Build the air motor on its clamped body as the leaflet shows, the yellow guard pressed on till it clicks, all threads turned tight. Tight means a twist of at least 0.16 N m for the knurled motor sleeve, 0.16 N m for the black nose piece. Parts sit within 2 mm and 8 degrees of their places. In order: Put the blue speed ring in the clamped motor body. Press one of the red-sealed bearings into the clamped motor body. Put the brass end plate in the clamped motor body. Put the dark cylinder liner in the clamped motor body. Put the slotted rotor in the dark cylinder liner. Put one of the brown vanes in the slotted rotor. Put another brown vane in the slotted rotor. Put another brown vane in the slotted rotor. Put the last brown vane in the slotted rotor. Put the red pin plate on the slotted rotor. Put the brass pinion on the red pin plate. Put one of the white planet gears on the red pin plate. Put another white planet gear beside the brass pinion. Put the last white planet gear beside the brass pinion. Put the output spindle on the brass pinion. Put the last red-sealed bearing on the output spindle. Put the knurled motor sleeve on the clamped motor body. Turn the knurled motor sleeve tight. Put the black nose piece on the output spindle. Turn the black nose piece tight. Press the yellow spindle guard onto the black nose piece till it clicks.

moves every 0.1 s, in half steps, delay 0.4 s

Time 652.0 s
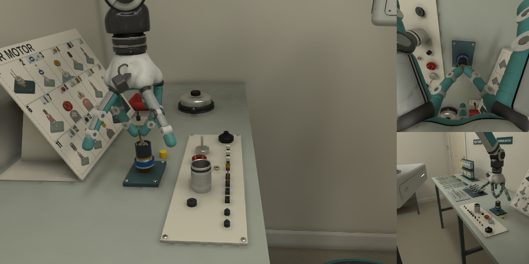C523 R468566398500600500440500580150t500377625i610464630m505507647r431595629l493498646e542435417

hold
hold
R502500501
R503502504
R502502505
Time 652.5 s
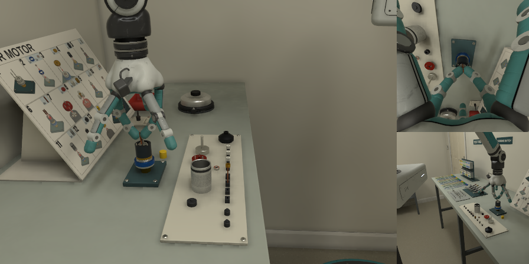C523 R468568399500600500440500580150t500377625i610464630m505507647r431595629l493498646e542436418

R502502505
R504502502
R504502500
R504502500
R502502501
hold
